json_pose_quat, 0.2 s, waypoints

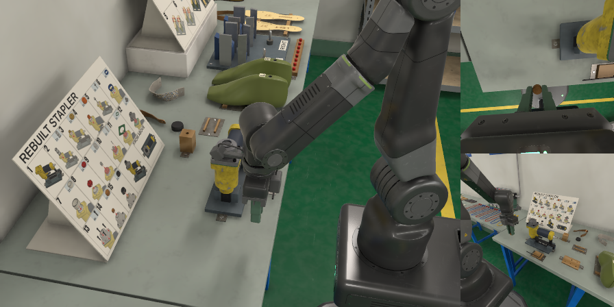R 356 52 897, 0 0 -100, -1 -100 0, 19. Base. Camera 261 821 1673, 15 -77 -62, -98 -20 1
{"arm": {"position": [0.356, 0.052, 0.897], "rotation": [0.000, 1.000, -0.004, 0.000], "gripper": 0.019}, "base": [0.000, 0.000, 0.000]}

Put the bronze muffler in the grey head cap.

{"arm": {"position": [0.364, 0.041, 0.944], "rotation": [0.001, 1.000, -0.005, -0.001], "gripper": 0.016}}
